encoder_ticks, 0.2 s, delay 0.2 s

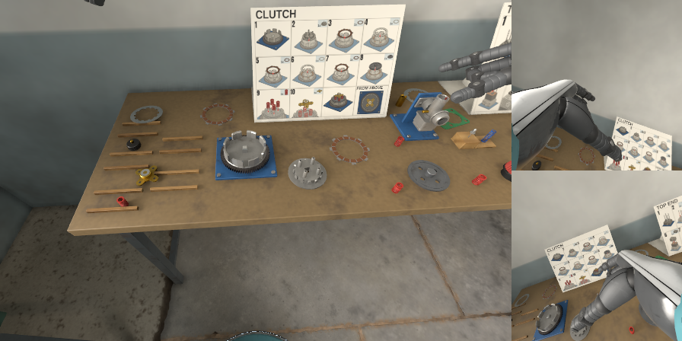R joints 26 49 27 125 75 -86 73, 479 -332 1094, 30 79 -53, 89 -44 -15, 72, tips 15 -12 123, 16 105 124, 6 44 74. L joints 69 46 -18 140 46 -84 106, 492 158 1238, 51 -78 -37, -86 -45 -24, 72, tips 15 12 123, 16 -105 124, 6 -44 74. Torso joints 252. Base. Camera 165 -5 1299, 61 -4 -79, -7 -100 0
2338,2611,2350,3467,2902,1067,2882,72,15,-12,123,16,105,124,6,44,74,2829,2567,1848,3640,2573,1095,3253,72,15,12,123,16,-105,124,6,-44,74,252,0,0,2048

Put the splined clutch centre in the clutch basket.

2461,2587,2099,3441,2799,1070,2813,72,15,-12,123,16,106,124,6,44,74,2827,2567,1848,3640,2573,1096,3253,72,15,12,123,16,-106,124,6,-44,74,252,0,0,2048
